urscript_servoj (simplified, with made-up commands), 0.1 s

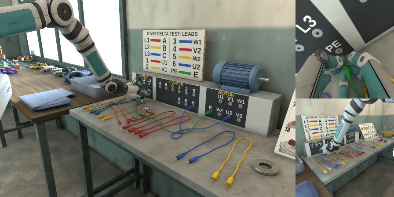R joints -35 68 78 -148 35 -20, 771 412 42, 88 25 -41, -39 -13 -91, 8, tips 0 -9 141, 10 -3 145, 10 9 143, -10 10 143, -10 -3 145. Torso joints 701. Camera 290 -667 403, 40 86 -31, 91 -42 -1
servoj([-0.6160, 1.1945, 1.3582, -2.5908, 0.6101, -0.3438])
rq_move(242)
set_thumb([0.000, -0.009, 0.141])
set_index([0.010, -0.003, 0.145])
set_middle([0.010, 0.009, 0.143])
set_ring([-0.010, 0.010, 0.143])
set_little([-0.010, -0.003, 0.145])
set_torso([0.701])

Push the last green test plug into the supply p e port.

servoj([-0.6168, 1.1962, 1.3506, -2.5845, 0.6054, -0.3503])
rq_move(244)
set_thumb([0.000, 0.004, 0.132])
set_index([-0.021, 0.010, 0.116])
set_middle([-0.014, -0.009, 0.121])
set_ring([0.009, -0.012, 0.122])
set_little([0.022, 0.004, 0.118])
